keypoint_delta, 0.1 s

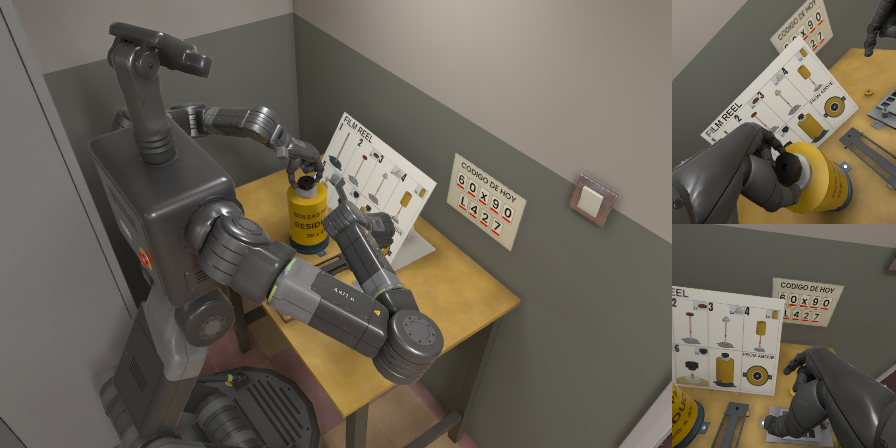R 77 885 932, -17 87 46, 94 1 33, 44, tips 15 7 125, 15 87 126, 7 43 74, -10 40 66, -21 39 59. L -81 874 1127, 0 100 0, -92 0 -40, 31, tips 15 -15 124, 15 -79 126, 6 -44 74, -10 -41 66, -22 -39 60. Base. Camera 1097, 0 67 74, 100 0 0

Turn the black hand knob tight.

R500500500496500498504500501t500500500i500500500m500500500r500500499l500500500 L500500503505500503498500494t500497500i500506500m500500500r500500500l500500500 B500500500
